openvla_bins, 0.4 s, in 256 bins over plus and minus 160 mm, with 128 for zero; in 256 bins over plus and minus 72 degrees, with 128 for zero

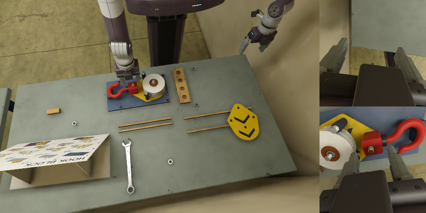R -133 -119 809, 0 39 92, -99 15 -6, 58. L 439 -272 842, 0 41 91, -99 14 -6, 94. Base. Camera 816, 0 -40 -92

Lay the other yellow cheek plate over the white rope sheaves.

133 126 118 128 127 125 255 124 140 127 128 132 137 255 128 128 128
